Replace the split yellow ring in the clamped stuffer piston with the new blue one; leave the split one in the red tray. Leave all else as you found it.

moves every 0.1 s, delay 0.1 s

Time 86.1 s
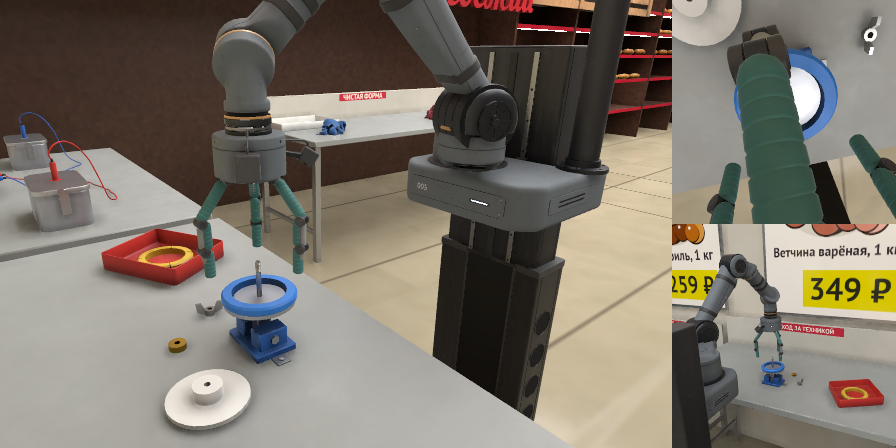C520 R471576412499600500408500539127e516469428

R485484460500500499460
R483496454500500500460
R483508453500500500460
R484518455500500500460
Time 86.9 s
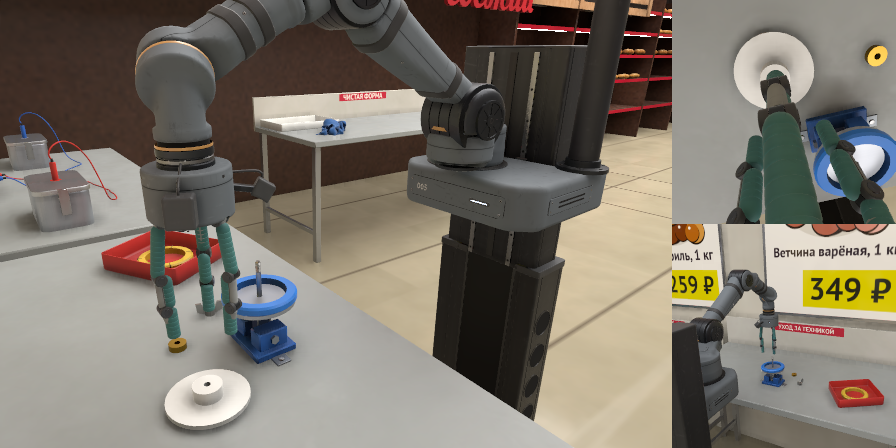C520 R459585381500600501408500539059e504484411

R499538498
R500527500
R500514500
hold
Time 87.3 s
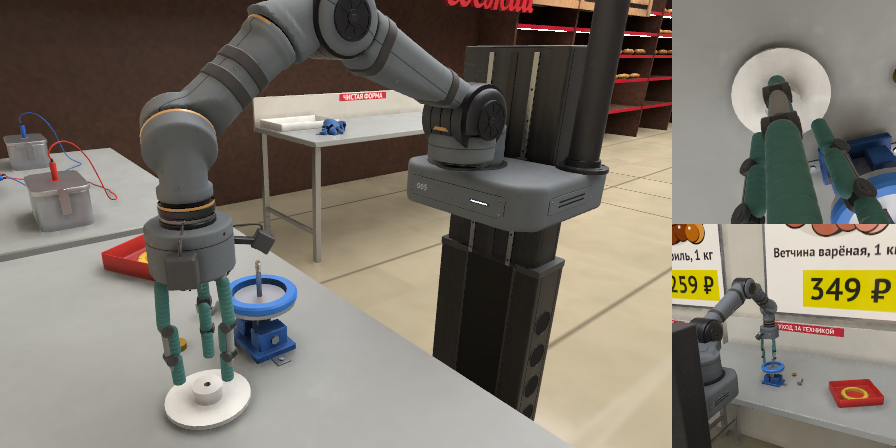C520 R459599380500600500408500539054e500493407

hold
hold
R500508500
R500516500e499512497
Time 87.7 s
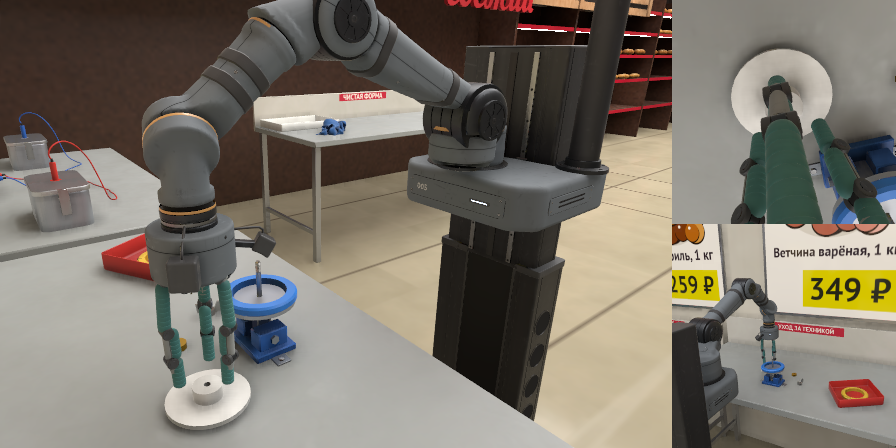C520 R459600380500600500408500539054e500494407

R500518500
R500514500
R500508500
R500503500
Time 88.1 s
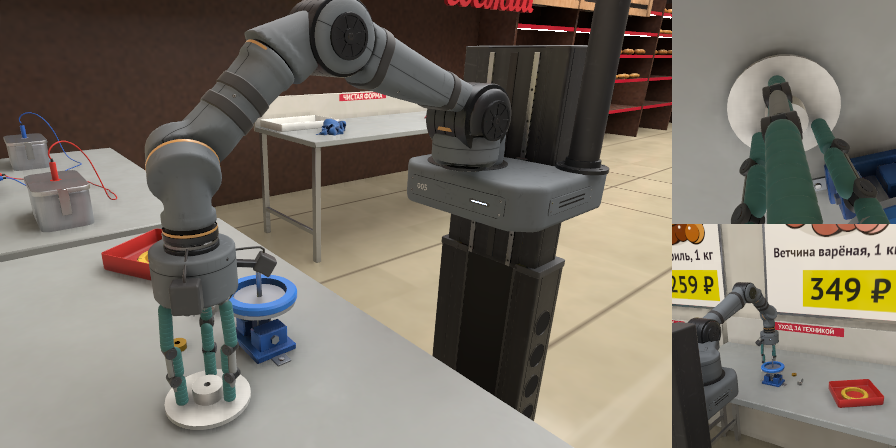C520 R459607380500600500408500539054e499498406

hold
R500500500500500500481
hold
hold
hold
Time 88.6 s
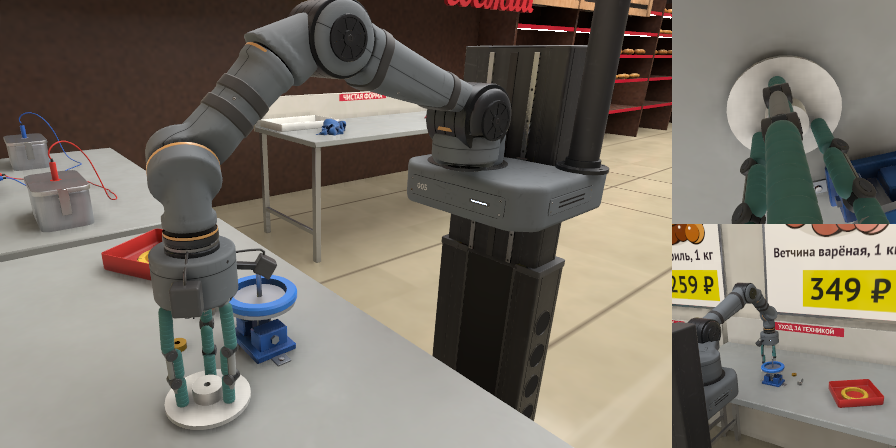C520 R459607380500600500408500539050e499499406

hold
hold
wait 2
R501490500
R501478500
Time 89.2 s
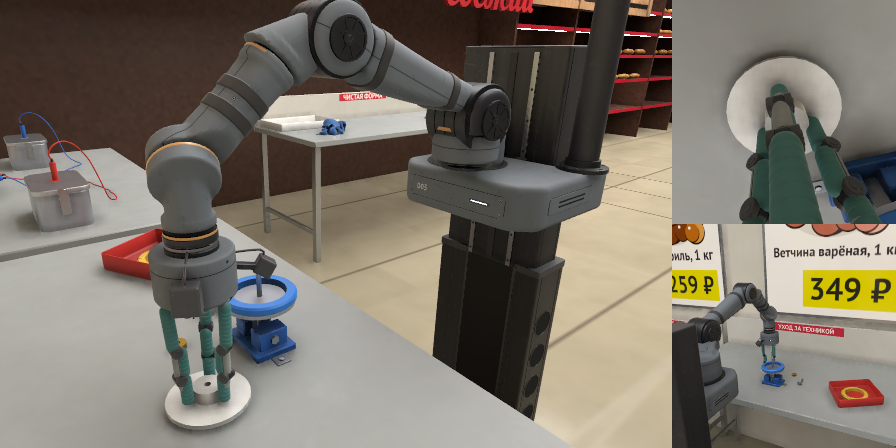C520 R459607380500600500408500539038e499499406

R500465500
R500456501
R501451503
R502451506
